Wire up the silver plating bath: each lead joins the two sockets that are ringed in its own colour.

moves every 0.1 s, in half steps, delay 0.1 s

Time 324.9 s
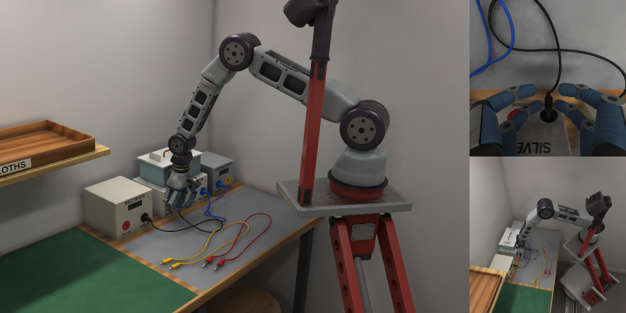C521 R459706649496600503439500421030t518477631i518523631m482522645r482481644e506562628

Rm500495501r500503502
Rm500495501r500504501
hold
Rm500498500
hold
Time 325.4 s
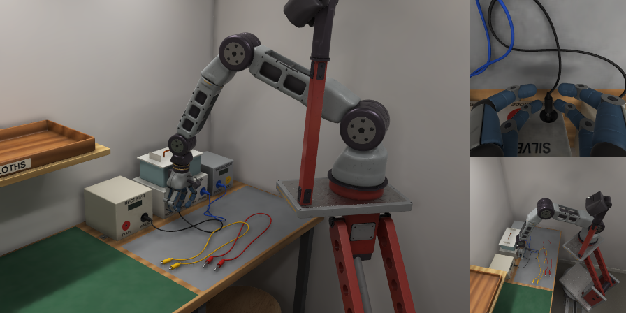C521 R459706649496600503439500421029t518478631i518523631m482517647r482483646e506562628

hold
hold
R513504489
R522508481
R519506484
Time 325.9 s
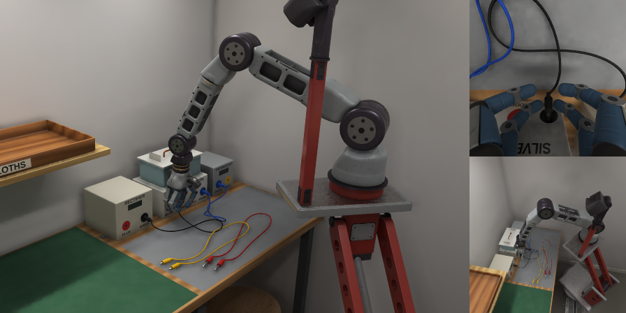C521 R460707648496600503439500421030t518477631i518523631m482517646r482483646e506561628

R506502495
hold
hold
Rm500491500r500509500
Rm500481492r500518492
Rm500481492r500518492
